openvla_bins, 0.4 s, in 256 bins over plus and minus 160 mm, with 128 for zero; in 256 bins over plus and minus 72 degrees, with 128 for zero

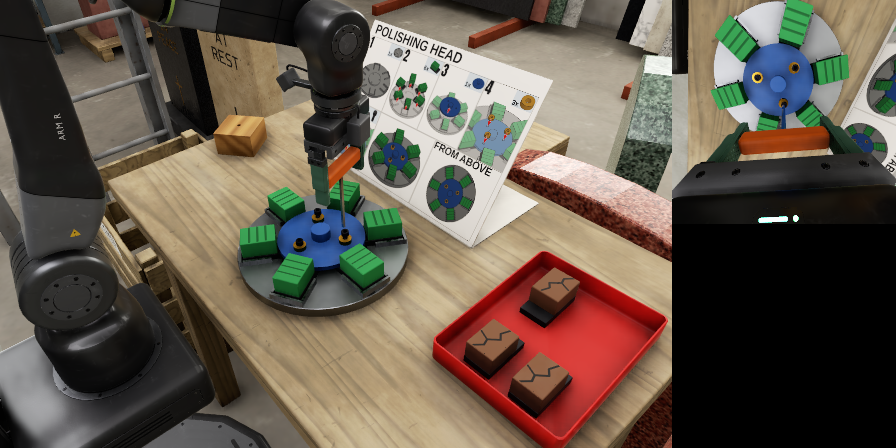R 7 -71 811, 5 76 65, 51 -58 64, 95. Base. Camera 631, -6 -77 -64

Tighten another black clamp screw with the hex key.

129 128 129 123 60 71 198 128 128 128
